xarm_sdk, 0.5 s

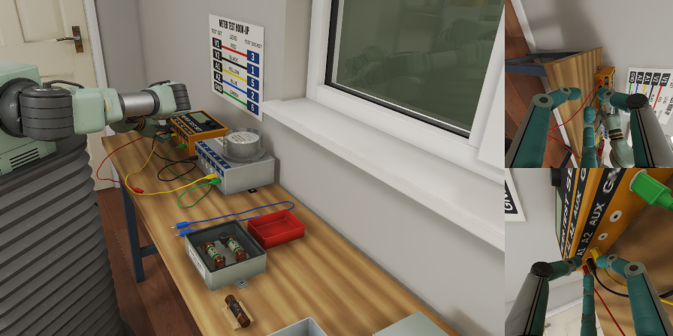R 666 -17 836, 88 -5 -47, -39 46 -79, 26, tips 0 -20 146, 19 11 146, -18 10 146. L 566 302 880, 71 -56 -42, 57 11 82, 28, tips 0 22 146, 19 -11 146, -19 -11 147. Base. Camera -488 -932 1397, 81 39 -45, 43 -90 0
right.set_servo_cartesian([665.7, -16.6, 835.5, -120.4, 22.9, -106.3])
right.set_gripper_position(156)
right.move_thumb(0.0, -20.3, 146.3)
right.move_index(19.0, 10.7, 146.3)
right.move_middle(-18.4, 10.1, 146.3)
left.set_servo_cartesian([565.6, 302.4, 880.2, 117.1, 23.6, 63.2])
left.set_gripper_position(168)
left.move_thumb(0.0, 22.2, 146.5)
left.move_index(19.1, -11.0, 146.2)
left.move_middle(-19.0, -10.7, 146.5)
base.move(0.0, 0.0, 0.0)

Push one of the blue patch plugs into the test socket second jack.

right.set_servo_cartesian([623.5, -19.4, 873.0, -120.0, 21.1, -79.6])
right.set_gripper_position(161)
right.move_thumb(0.0, -21.6, 146.4)
right.move_index(18.6, 10.8, 146.4)
right.move_middle(-18.5, 10.7, 146.3)
left.set_servo_cartesian([565.9, 302.2, 880.1, 117.2, 23.6, 63.2])
left.set_gripper_position(167)
left.move_thumb(0.0, 21.5, 146.7)
left.move_index(18.8, -11.0, 146.0)
left.move_middle(-19.3, -10.2, 146.6)
base.move(-0.1, 0.0, 0.0)
